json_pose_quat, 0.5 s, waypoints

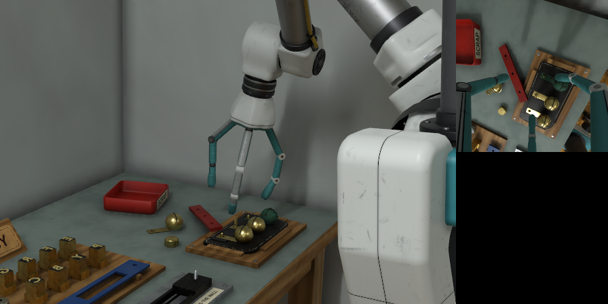R 553 -421 76, 19 0 -98, -98 3 -19, 108, tips 0 -60 200, 51 30 200, -54 31 200. Base. Camera -209 690 534, 56 -79 -27, -81 -58 3
{"arm": {"position": [0.553, -0.421, 0.076], "rotation": [0.068, -0.694, 0.714, -0.066], "gripper": 0.108, "thumb": [0.000, -0.060, 0.200], "index": [0.051, 0.030, 0.200], "middle": [-0.054, 0.031, 0.200]}, "base": [0.000, 0.000, 0.000]}

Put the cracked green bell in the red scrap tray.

{"arm": {"position": [0.515, -0.438, 0.077], "rotation": [0.169, -0.703, 0.676, -0.145], "gripper": 0.066, "thumb": [0.000, -0.037, 0.200], "index": [0.032, 0.018, 0.200], "middle": [-0.035, 0.020, 0.200]}}
